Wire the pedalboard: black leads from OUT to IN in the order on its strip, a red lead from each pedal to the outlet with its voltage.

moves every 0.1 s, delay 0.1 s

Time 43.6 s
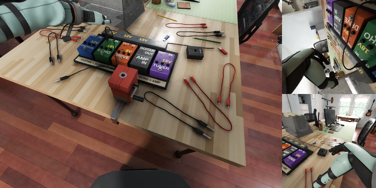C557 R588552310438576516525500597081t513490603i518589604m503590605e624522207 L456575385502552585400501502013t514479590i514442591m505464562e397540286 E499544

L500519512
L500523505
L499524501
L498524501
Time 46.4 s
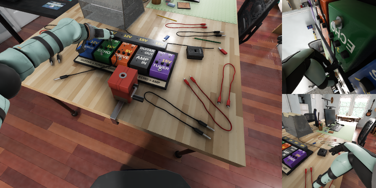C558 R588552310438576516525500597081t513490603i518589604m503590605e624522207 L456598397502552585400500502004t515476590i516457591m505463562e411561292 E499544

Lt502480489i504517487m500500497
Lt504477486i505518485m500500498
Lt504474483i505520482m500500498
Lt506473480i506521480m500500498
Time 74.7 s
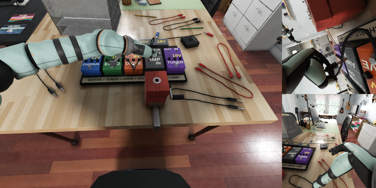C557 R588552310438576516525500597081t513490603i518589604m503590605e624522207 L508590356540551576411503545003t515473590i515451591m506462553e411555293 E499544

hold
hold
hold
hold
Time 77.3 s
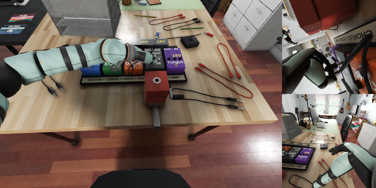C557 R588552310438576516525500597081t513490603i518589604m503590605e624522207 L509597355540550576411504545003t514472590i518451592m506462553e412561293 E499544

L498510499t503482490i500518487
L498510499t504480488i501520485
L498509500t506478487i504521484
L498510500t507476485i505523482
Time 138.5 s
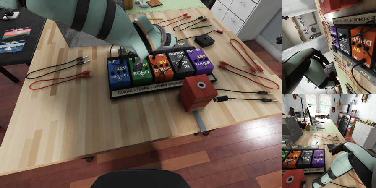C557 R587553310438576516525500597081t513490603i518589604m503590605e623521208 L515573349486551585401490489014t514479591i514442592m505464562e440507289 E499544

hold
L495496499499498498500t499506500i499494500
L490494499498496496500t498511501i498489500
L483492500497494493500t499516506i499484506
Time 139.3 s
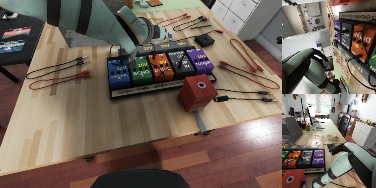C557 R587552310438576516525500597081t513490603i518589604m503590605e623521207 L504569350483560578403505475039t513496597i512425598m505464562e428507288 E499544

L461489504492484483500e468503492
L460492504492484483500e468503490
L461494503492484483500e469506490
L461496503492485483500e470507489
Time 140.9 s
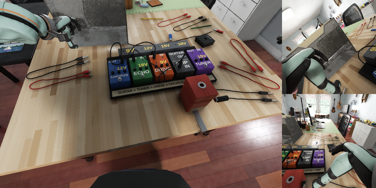C557 R588552310438576516525500597081t513490603i518589604m503590605e624521207 L436576357520593531499532405041t512497598i513424599m505464562e381521266 E499544

L460522503492485484500
L460525503492485484500
L461527502493485484500
L466528502494487486500
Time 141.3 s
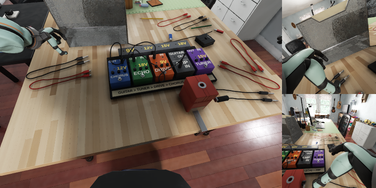C557 R588552310438576516525500597081t513490603i518589604m503590605e624521207 L419587358537589526528516405041t512497598i513424599m505464562e377526263 E499544

L473528501495489488500
L482525501496493492500
L489520500498496496500
L495514499
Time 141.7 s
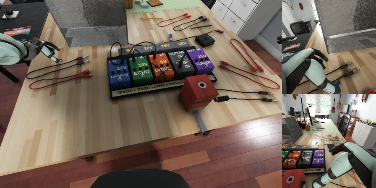C557 R588552310438576516525500597081t513490603i518589604m503590605e624521207 L407599359549583526545502411041t512497598i513424599m505464562e376531263 E499544

L499508499500499500500
hold
hold
hold
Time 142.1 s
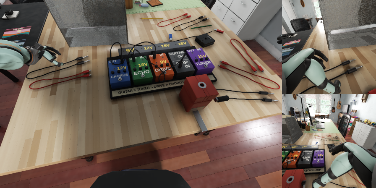C557 R588552310438576516525500597081t513490603i518589604m503590605e624521207 L406604360550583526547500411041t512497598i513424599m505464562e376534264 E499544

hold
hold
L501499499
hold
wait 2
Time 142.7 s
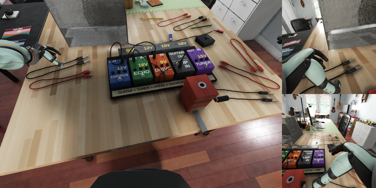C557 R588552310438576516525500597081t513490603i518589604m503590605e624521207 L406604360550583526546500411041t512497598i513424599m505464562e376534264 E499544

L504500500
L509503501500501500500
L516507503500502500500
L521511505500503500500
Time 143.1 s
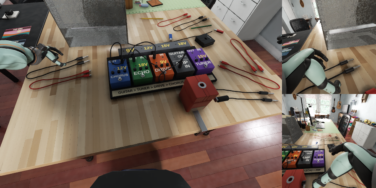C557 R588552310438576516525500597081t513490603i518589604m503590605e624521207 L410606361550583526545500411041t512497598i513424599m505464562e377536266 E499544

L523512507500503499500
L522513506500502499500e510513515
L518513504501502500500e509513513
L512512503
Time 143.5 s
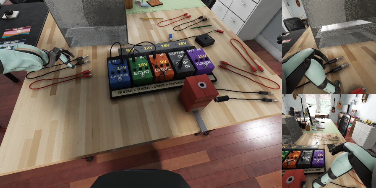C558 R588552310438576516526500597081t513490603i518589604m503590605e624521207 L418612363551582524542500409041t512497598i513424599m505464562e379540271 E499544

L506511501
L502511499500500500500
L502508499
L501504499t500498498i500502498
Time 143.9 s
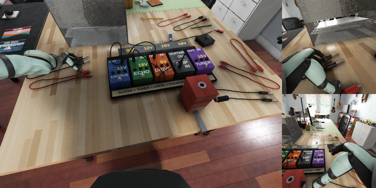C557 R588552310438576516525500597081t513490603i518589604m503590605e624521207 L421617364551582523541500409041t512497598i513424599m505464562e381545273 E499544

L501502498t500495500i500506500
L503501496t500499498i500502498
L503501495t500497499i500502500
L503502496t500493500i501507499m500500498
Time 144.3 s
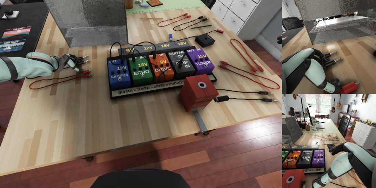C557 R588552310438576516525500597081t513490603i518589604m503590605e624521207 L422619363551582524541500409036t513494596i513428597m505464562e381547273 E499544

L503502497t501486499i502515498m500500497
L502503499t501482497i502519495
L501503501m500500497
L499502502t498505496i499496496m500500503
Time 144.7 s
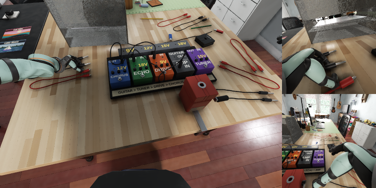C557 R588552310438576516525500597081t513490603i518589604m503590605e624521208 L423620363551582523541500409011t515478594i515445593m505464559e381548273 E499544

L498500502t498509496
L497500501t498507496i499495499m500500502
L498500501t500501498m500499502
L499500502t500501500i500503500
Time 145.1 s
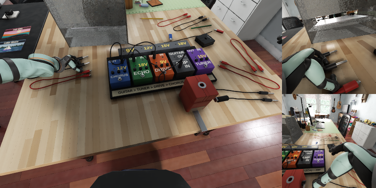C557 R588552310438576516525500597081t513490603i518589604m503590605e624521207 L422620364551583524541500409021t513485590i514439591m505464561e381548274 E499544

L499499502t500498501i500503500
L499499502t500497501i500505500
L499499502t501496500
L498499502t501495500i500503500
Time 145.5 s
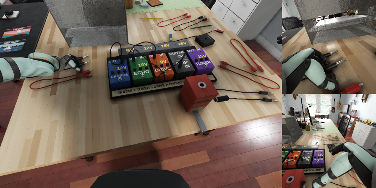C557 R588552310438576516525500597081t513490603i518589604m503590605e624521207 L422620365551583524541500409017t513483591i514443591m506463561e382548274 E499544

L498499502
L499499502t500496500
hold
Lt500499499i501504499
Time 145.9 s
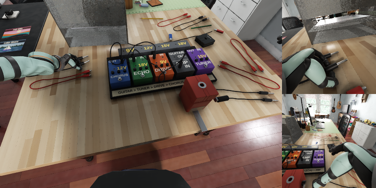C557 R588552310438576516525500597081t513490603i518589604m503590605e624521207 L421620366551583523541500409011t514477591i514445592m505463562e383548275 E499544

Lt500495498i501509497m500500497
Lt501490496i502512495
Lt502486495i503513494
Lm500500497
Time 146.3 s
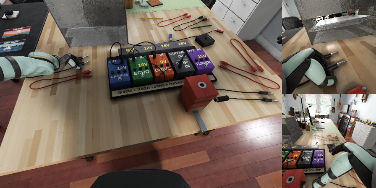C557 R588552310438576516525500597081t513490603i518589604m503590605e624521207 L421620366551583524541500409004t514473589i517451590m506463559e383548275 E499544

Lt502488495i501512494
L500496499i496510494m500500497
L500493499t503494497i496507497
L500485498t502496498i501505498m500500498
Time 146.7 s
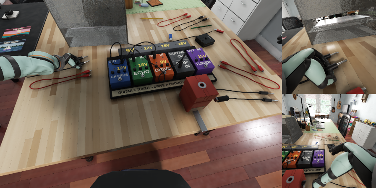C557 R588552310438576516525500597081t513490603i518589604m503590605e624521207 L421619366551582524541500409003t514472590i515452591m506463556e383547275 E499544

L499476498m500500498
L500465499m500500498
L500457499t501493498i501508497m500499498e503467499
L500453498t501493497e503463495
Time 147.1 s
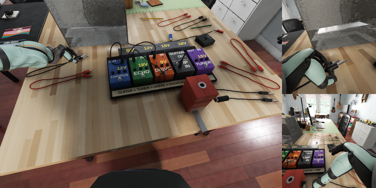C558 R588552310438576516525500597081t513490603i518589604m503590605e624521207 L421605366551582524541501409003t515473590i515452591m506463554e382536273 E499544

L500452498t501492497i502509496
L501453498t501491496i502509495
L500457498
L500467499i501509494
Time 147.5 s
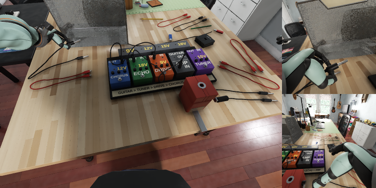C557 R588553310438576516525500597081t513490603i518589604m503590605e624521208 L421585366551582524541501409004t515473590i516452592m506462553e382524269 E499544

L500478499
L500489499
L500496499
hold
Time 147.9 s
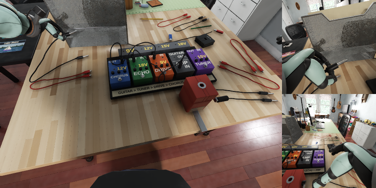C557 R588553310438576516525500597081t513490603i518589604m503590605e624521207 L421580366551583523541500409003t515473590i515452591m506462553e382522268 E499544

hold
hold
hold
hold
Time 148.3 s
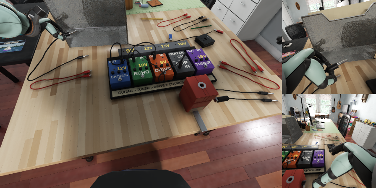C557 R588552310438576516525500597081t513490603i518589604m503590605e624521207 L421580366551582524541500409003t515473590i515452591m506462553e382522268 E499544

hold
L502496498501502501500
L504492497503504504500
L507487497505507507500
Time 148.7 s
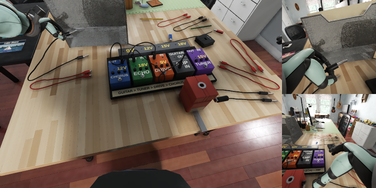C557 R588552310438576516525500597081t513490603i518589604m503590605e624521207 L422579366550583524538503408003t515473590i515452591m506462553e382522268 E499544

L510483496508510509500
L514479495510513512500
L516477494511515514500e502491497
L517477493512516515500
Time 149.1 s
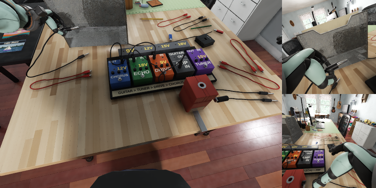C557 R588552310438576516525500597081t513490603i518589604m503590605e624521207 L426572365541587527522519404003t515473590i515452591m506462553e381520266 E499544

L517479493512516516500
L517481494512516515500
L517484494512516515500
L517486494512516515500
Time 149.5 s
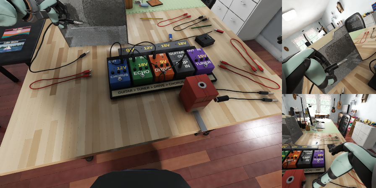C557 R588552310438576516525500597081t513490603i518589604m503590605e624521207 L434563362527590535491538408003t515473590i515452591m506462553e381517264 E499544

L517488493512516515500
L517490493512516515500
L517491493512517515500
L516493494512517515500
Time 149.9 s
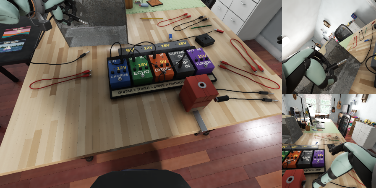C558 R588552310438576516525500597081t513490603i518589604m503590605e624521207 L442558360515587548455549425003t515473590i515452591m506462553e382515264 E499544

L516496494512516515500
L516499493512516515500
L516500493512516515500
L516502493512516515500
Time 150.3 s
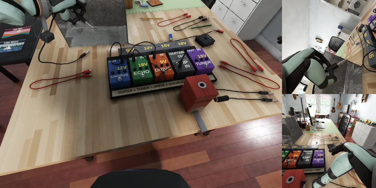C557 R588552310438576516525500597081t513490603i518589604m503590605e624521207 L448557358509580559431548446003t515473590i515452591m506462553e382515265 E499544

L516504493512516515500i502510494
L515506494512516515500
L515508494512516516500
L515510494512516516500
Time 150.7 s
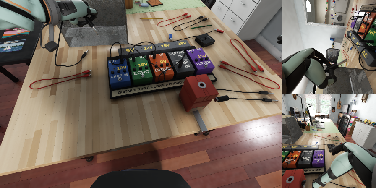C557 R588552310438576516525500597081t513490603i518589604m503590605e624521207 L456560356507568573409534477003t515473590i516452591m506462553e384516267 E499544

L515512494511516515500
L515514494511516515500
L514516494511515514500
L511520495510513512500
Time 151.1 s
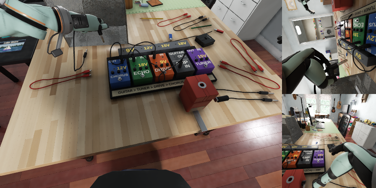C557 R588552310438576516525500597081t513490603i518589604m503590605e624521207 L463567354512557581401514505003t515473590i516452591m506462553e387517271 E499544

L509522495508511510500
L506521497505507506500
L503519498502504503500
L501513498
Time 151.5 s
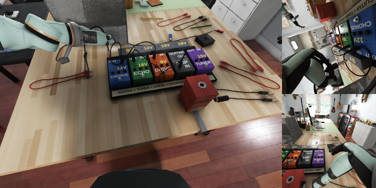C558 R588552310438576516525500597081t513490603i518589604m503590605e624521207 L466575353516551584401503517003t515473590i516452591m506462553e387523274 E499544

L499508498t500491497i502510493
hold
hold
hold
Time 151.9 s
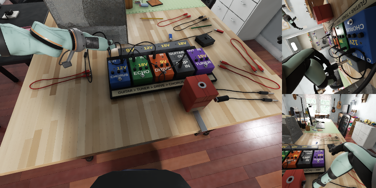C558 R588552310438576516525500597081t513490603i518589604m503590605e624521207 L466579353516551584402502518004t514473590i516453591m506462553e387526275 E499544

L500499499
L500499499501500501500
hold
L499498499500500500500
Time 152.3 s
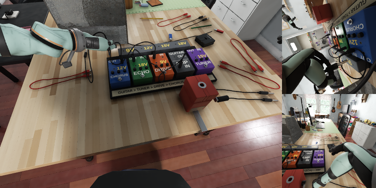C558 R588552310438576516525500597081t513490603i518589604m503590605e624521207 L466579353516551585402501518004t514473590i516453591m506462553e387526276 E499544

hold
hold
L499502499500500499500
L498507499
L497512498500500498500
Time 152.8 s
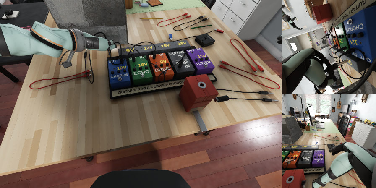C557 R588552310438576516525500597081t513490603i518589604m503590605e624521207 L466580353516551584402502518004t514473590i516453591m506462553e387527276 E499544

L496515498500500498500
L497516498
L499514498500500499500
L499510499
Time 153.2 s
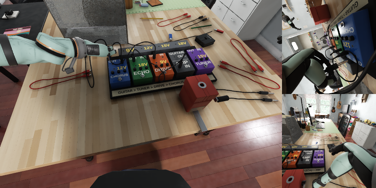C558 R588552310438576516525500597081t513490603i518589604m503590605e624521207 L465586353517551584402504517004t514473590i516453591m506462553e385535276 E499544

L500506499
hold
hold
hold
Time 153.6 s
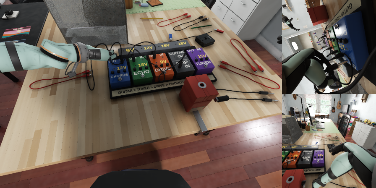C558 R588552310438576516525500597081t513490603i518589604m503590605e624521207 L465590353517551584402504517004t514473590i516453591m506462553e384539276 E499544

L501499497
L502501495499500499500
L502504496
L501505498
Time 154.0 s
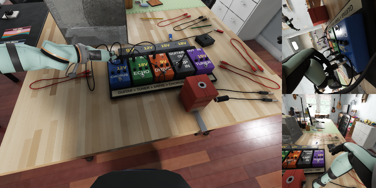C558 R588552310438576516525500597081t513490603i518589604m503590605e624521207 L466591352517552584402505517004t514473590i516453591m506462553e384539276 E499544

L502503501
L504501504
L506500505
L507499506
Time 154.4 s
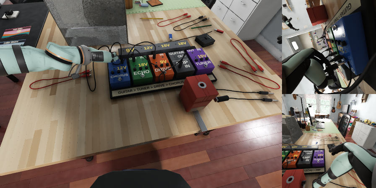C558 R588552310438576516525500597081t513490603i518589604m503590605e624521207 L467592353518552584402505517004t514473590i516453591m506462553e385541277 E499544

L506498506
L505497505
L501495501
L497494498
